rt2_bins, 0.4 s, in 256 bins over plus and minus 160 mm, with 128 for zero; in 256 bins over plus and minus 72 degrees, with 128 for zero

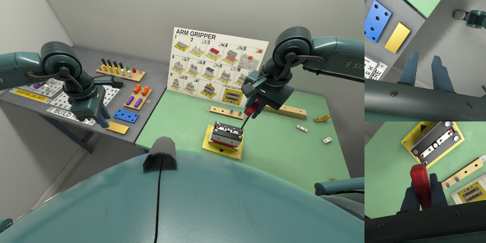R 367 -261 201, -1 0 -100, 78 62 0, 17. L 399 211 182, 0 0 -100, -100 -1 0, 24. Base. Head -6 55. Camera 101 -7 563, 57 -6 -82, -11 -99 0

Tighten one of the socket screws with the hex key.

0 128 128 128 128 128 38 255 128 128 128 128 128 128 199 128 128 128 128 128
